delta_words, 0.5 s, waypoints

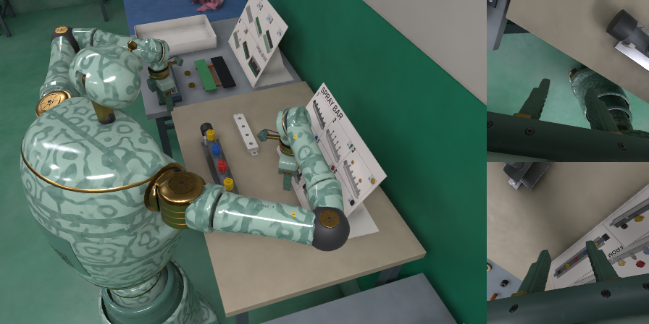R 104 858 754, -1 100 1, 26 0 97, 52. L -300 866 1125, 0 100 0, 56 0 -83, 52. Base. Camera 1023, -2 72 69, 100 3 0

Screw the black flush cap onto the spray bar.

R right 7 near 4 ccw 1 L away 1 B500501495
